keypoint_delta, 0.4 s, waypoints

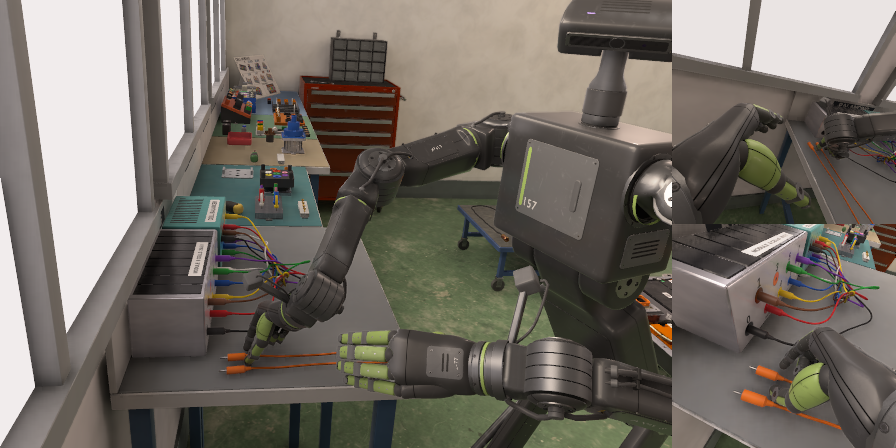R -122 584 849, -44 89 -8, -20 -1 98, 14, tips 15 27 124, 15 67 125, 6 44 74, -10 40 66, -22 39 59. L 91 411 620, -34 53 77, 94 23 26, 96, tips 15 12 123, 21 -106 124, 4 -106 125, -13 -107 122, -28 -104 102. Base. Camera 602, 2 36 93, 100 -6 0

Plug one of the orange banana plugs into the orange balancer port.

R491500498500500496499500504t500501500i500500500m500500500r500500501l500500500 L500500500500500500500500500 B500500500
